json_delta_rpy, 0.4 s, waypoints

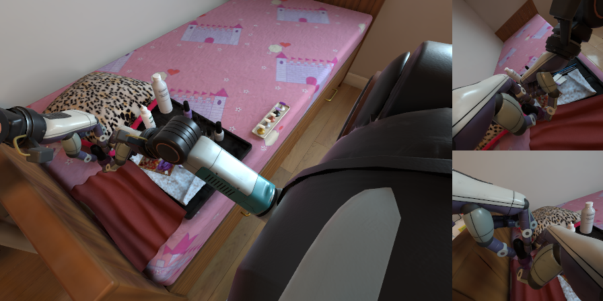R 512 -110 192, 36 72 -59, 88 -47 -3, 13, tips 15 24 122, 15 70 123, 7 33 70, -8 29 66, -17 31 57. L 515 -108 227, 0 1 -100, -30 96 0, 15, tips 13 -31 122, 24 -60 122, 6 -63 123, -8 -29 64, -17 -31 57. Camera 117 -58 614, 36 -47 -81, -79 -61 0

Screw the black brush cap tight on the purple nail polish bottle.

{"right": {"position": {"x": 0.0, "y": -1.1, "z": -0.3}, "rotation": {"roll": 0.0, "pitch": 0.0, "yaw": 0.1}, "grip": 0.13, "thumb": {"thumb_x": 0.0, "thumb_y": -0.3, "thumb_z": 0.2}, "index": {"index_x": 0.0, "index_y": -0.3, "index_z": -0.2}, "middle": {"middle_x": 0.0, "middle_y": -0.5, "middle_z": 0.5}, "ring": {"ring_x": -0.5, "ring_y": 0.2, "ring_z": -0.5}, "little": {"little_x": 1.0, "little_y": -0.6, "little_z": 1.3}}, "left": {"position": {"x": 1.1, "y": 0.7, "z": -0.3}, "rotation": {"roll": 0.0, "pitch": 0.0, "yaw": 0.1}, "grip": 0.00, "thumb": {"thumb_x": 4.0, "thumb_y": -19.0, "thumb_z": -7.0}, "index": {"index_x": -1.6, "index_y": 7.4, "index_z": -1.9}, "middle": {"middle_x": -0.6, "middle_y": 10.8, "middle_z": -4.5}, "ring": {"ring_x": -0.3, "ring_y": -0.3, "ring_z": -1.8}, "little": {"little_x": 0.6, "little_y": 0.4, "little_z": 1.7}}}
